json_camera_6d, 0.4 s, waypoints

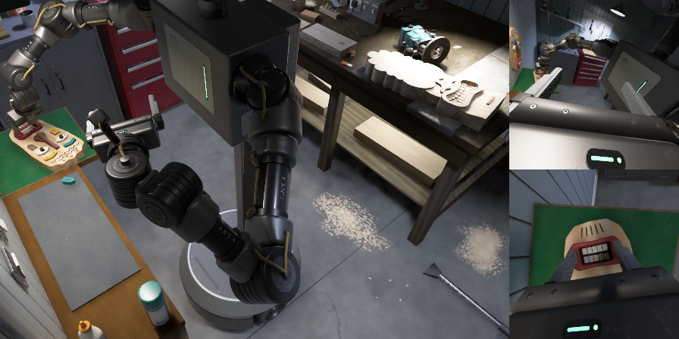R -867 -168 1503, -44 39 81, 55 -60 58, 69. L -264 -119 798, -30 -66 69, 95 -30 12, 110. Base. Camera 1056, 0 -68 -74
{"right": {"position": [-0.867, -0.168, 1.503], "rotation": [-0.713, -0.699, -0.053, 0.546, -0.602, 0.583], "gripper": 0.069}, "left": {"position": [-0.264, -0.119, 0.798], "rotation": [-0.131, -0.693, -0.709, 0.946, -0.301, 0.119], "gripper": 0.110}, "base": [0.000, 0.000, 0.000]}

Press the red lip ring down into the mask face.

{"right": {"position": [-0.867, -0.159, 1.514], "rotation": [-0.724, -0.688, -0.050, 0.546, -0.616, 0.568], "gripper": 0.070}, "left": {"position": [-0.262, -0.119, 0.798], "rotation": [-0.130, -0.693, -0.709, 0.946, -0.301, 0.120], "gripper": 0.110}, "base": [0.000, 0.000, 0.000]}
